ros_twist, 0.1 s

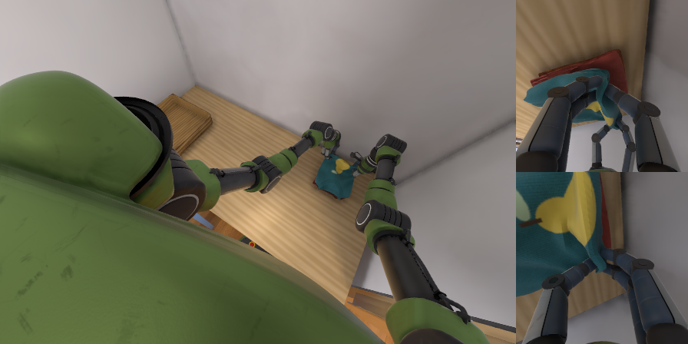R 717 -154 107, 38 9 -92, 92 -6 38, 0, tips 0 -12 144, 12 6 146, -12 2 146. L 718 -12 107, 2 -31 -95, 92 -36 14, 1, tips 0 11 144, 12 -8 146, -12 -8 146. Base. Camera 89 34 895, 38 25 -89, 55 -84 0

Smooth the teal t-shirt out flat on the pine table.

right_twist: {linear: {x: 0.016, y: -0.006, z: -0.026}, angular: {x: -0.08, y: -0.08, z: 0.03}}
right_gripper: {position: 0.000}
right_thumb: {thumb_x: 0.000, thumb_y: 0.000, thumb_z: 0.000}
right_index: {index_x: 0.000, index_y: 0.000, index_z: 0.000}
right_middle: {middle_x: 0.000, middle_y: 0.000, middle_z: 0.000}
left_twist: {linear: {x: 0.009, y: 0.003, z: -0.017}, angular: {x: 0.02, y: -0.22, z: 0.11}}
left_gripper: {position: 0.000}
left_thumb: {thumb_x: 0.000, thumb_y: 0.000, thumb_z: 0.000}
left_index: {index_x: 0.000, index_y: 0.000, index_z: 0.000}
left_middle: {middle_x: 0.000, middle_y: 0.000, middle_z: 0.000}
cmd_vel: {linear: {x: 0.000, y: 0.000}, angular: {z: 0.00}}
